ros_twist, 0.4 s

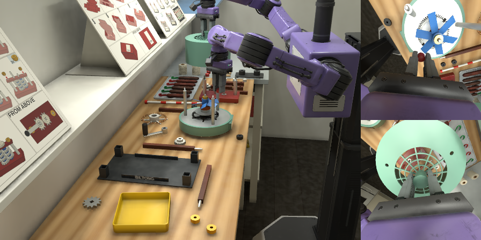R 469 -356 319, 0 0 -100, 79 -62 0, 35. L 426 -20 167, 1 0 -100, 78 -62 0, 19. Base. Camera 471 1472 704, 7 -91 -41, -100 -6 -3

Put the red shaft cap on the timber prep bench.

right_twist: {linear: {x: 0.000, y: 0.000, z: 0.000}, angular: {x: 0.00, y: 0.00, z: 0.00}}
right_gripper: {position: 0.025}
left_twist: {linear: {x: -0.158, y: -0.035, z: -0.153}, angular: {x: 0.00, y: 0.00, z: 0.00}}
left_gripper: {position: 0.000}
cmd_vel: {linear: {x: 0.000, y: 0.000}, angular: {z: 0.000}}
